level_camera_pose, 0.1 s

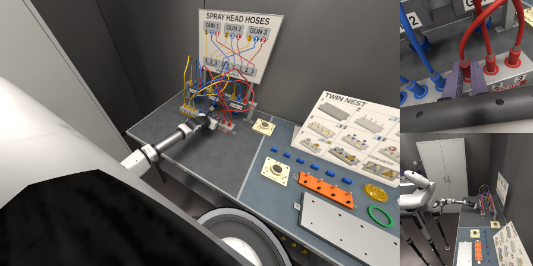R 105 526 592, 62 38 69, 75 0 -67, 13. Base. Camera 596, 0 75 67, 100 0 0
R526631398562538569575500433013 B500500500

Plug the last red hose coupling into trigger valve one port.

R526632398561539569575500433000
